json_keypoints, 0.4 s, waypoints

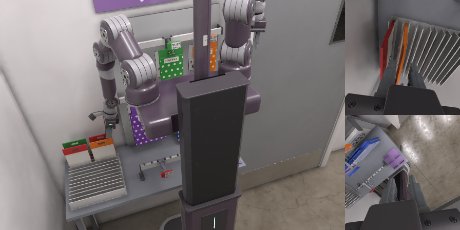R 245 -374 622, 0 -1 -100, -50 -87 1, 26. L 354 349 234, 10 24 -97, -100 2 -10, 26. Base. Camera -819 320 1184, 76 -21 -61, -31 -95 -6
{"right": {"points": [244.3, -373.6, 742.0, 255.9, -354.7, 621.9, 233.2, -394.2, 622.2]}, "left": {"points": [342.2, 320.3, 349.6, 331.1, 349.5, 231.5, 377.2, 348.5, 235.9]}, "base": [0.0, 0.0, 0.000]}

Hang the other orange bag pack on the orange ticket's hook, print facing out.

{"right": {"points": [244.1, -373.8, 742.0, 255.8, -354.8, 621.9, 233.1, -394.3, 622.1]}, "left": {"points": [344.2, 319.1, 310.5, 333.9, 348.3, 192.2, 379.9, 347.4, 197.1]}}
